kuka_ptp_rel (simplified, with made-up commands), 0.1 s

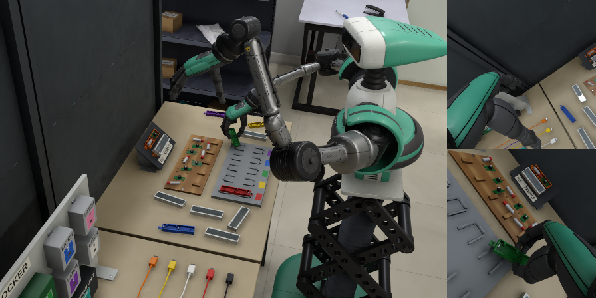R joints 60 62 -69 121 48 -56 38, 478 -151 889, 3 2 -100, 90 42 3, 22, tips 14 28 124, 23 65 125, 7 65 126, -10 43 56, -22 42 51. L joints 108 54 -41 83 71 -115 18, 480 366 1332, 0 0 -100, -100 0 0, 96, tips 15 12 123, 21 -106 124, 4 -106 125, -13 -107 122, -28 -104 102. Torso joints 265. Base. Camera 194 1429 1946, 16 -80 -57, -97 -24 6

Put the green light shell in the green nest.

R: PTP_REL {A1 0.73, A2 -1.37, A3 -0.62, A4 -0.58, A5 3.87, A6 0.92, A7 -6.96}
R: GRIP(6.9)
